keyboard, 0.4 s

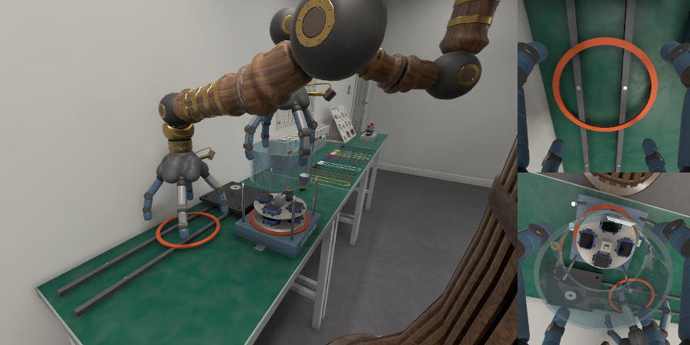R 63 156 612, 0 100 1, -90 0 -44, 165, tips 0 -93 180, 93 0 179, 0 92 180, -92 0 179. L -202 336 592, 0 100 0, 98 0 20, 190, tips 0 105 179, 105 0 179, 0 -105 179, -105 0 179. Camera 1205, 0 34 94, 100 -1 0

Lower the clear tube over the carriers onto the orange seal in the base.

R> f32 s6 q1 x15 index 0 -1 0
